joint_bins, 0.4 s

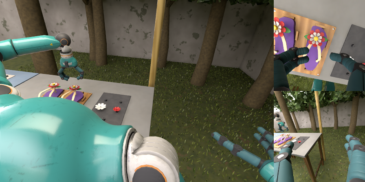R joints 1 30 98 128 129 -88 67, 232 -452 256, 87 48 -7, 48 -88 -8, 126, tips 0 -75 146, 12 74 147, -12 74 147. L joints 106 88 -65 103 -83 92 -26, 522 332 143, 11 2 -99, 37 -93 2, 46, tips 0 32 130, 12 -31 131, -12 -31 131. Torso joints 381. Base. Camera -135 -252 551, 83 23 -50, 30 -95 6

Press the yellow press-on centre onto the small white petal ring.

128 128 128 128 128 128 128 255 128 128 128 128 128 128 128 128 128 136 158 140 183 119 119 157 92 128 128 128 128 128 128 128 128 128 128 128 128 128
